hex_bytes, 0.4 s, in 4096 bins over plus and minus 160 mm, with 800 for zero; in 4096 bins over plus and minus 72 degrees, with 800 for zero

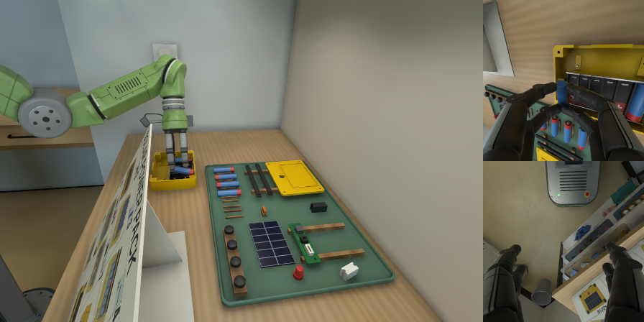R -445 275 115, 0 100 0, 54 0 84, 126, tips 18 -74 147, 18 74 147, -18 74 147, -18 -74 147. L -159 373 634, 11 91 -40, -18 41 89, 12, tips 18 10 146, 18 -17 146, -18 -8 143, -18 4 142. Base. Camera 1237, 2 49 87, 100 -5 0

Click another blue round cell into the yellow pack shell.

8008008008008008000008008008008008008008008008008008008008188238098187F8807FFF800800800800800800800800800800800800800800800
